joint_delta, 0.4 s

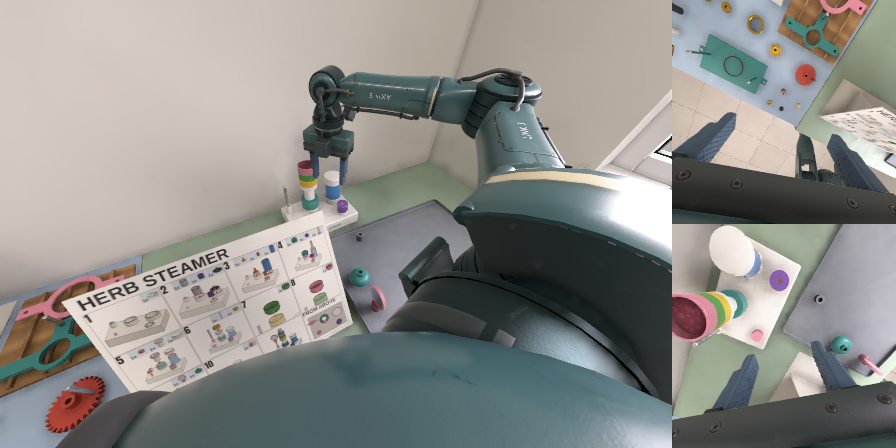R joints 101 66 -100 94 -85 90 -88, 469 -384 242, 1 1 -100, -91 -42 -1, 64. L joints -25 130 36 88 125 -95 21, 437 367 434, 0 0 -100, 0 -100 0, 110. Torso joints 448. Base. Head -43 46. Camera 88 -55 577, 51 -48 -72, -68 -73 0

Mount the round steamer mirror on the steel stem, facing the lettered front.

B504518503
